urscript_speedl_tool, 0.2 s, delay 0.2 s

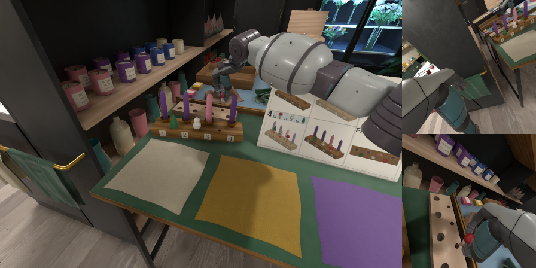R 99 342 744, 11 99 7, -46 -1 89, 25, tips 22 35 153, 30 80 154, 6 80 154. L -582 292 186, 0 100 0, -7 0 -100, 119, tips 21 13 152, 30 -130 154, 6 -130 154. Base. Head 4 37. Camera 446, 0 60 80, 100 0 0

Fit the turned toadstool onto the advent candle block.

speedl(in_tool([-0.004, -0.046, -0.141, 0.00, 0.00, 0.00]), a=5) # right
rq_move(234) # right
set_thumb([0.000, 0.000, 0.000]) # right
set_index([0.000, 0.000, 0.000]) # right
set_middle([0.000, 0.000, 0.000]) # right
speedl(in_tool([0.000, 0.000, 0.000, 0.00, 0.00, 0.00]), a=5) # left
rq_move(0) # left
set_thumb([0.000, 0.000, 0.000]) # left
set_index([0.000, 0.000, 0.000]) # left
set_middle([0.000, 0.000, 0.000]) # left
set_base([0.000, 0.000, 0.00])
set_head([0.00, 0.00])
